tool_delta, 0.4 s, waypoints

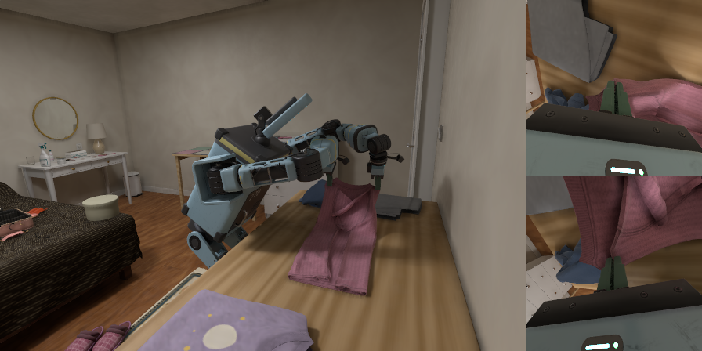R 302 374 1338, 13 95 29, -40 31 -86, 2. L 494 373 1243, 14 95 28, -39 31 -87, 3. Base. Camera 1333, -1 24 97, 100 4 0

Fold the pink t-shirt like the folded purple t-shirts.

R500500500500500500498 L500500500500500500497 B501471500
